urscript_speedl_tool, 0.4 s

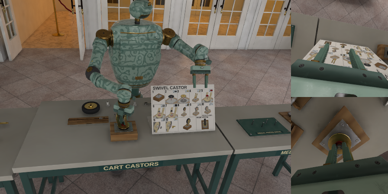R -86 810 1074, -2 100 2, 93 2 -37, 17. L 365 601 1190, 5 87 -50, -99 0 -11, 60. Base. Camera 902, 3 50 86, 100 -6 0

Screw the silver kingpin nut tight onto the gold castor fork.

speedl(in_tool([0.001, 0.000, 0.000, -0.01, 0.01, -0.16]), a=5) # right
rq_move(182) # right
speedl(in_tool([0.000, 0.000, 0.000, 0.00, 0.00, 0.00]), a=5) # left
rq_move(115) # left
set_base([0.000, 0.000, 0.000])
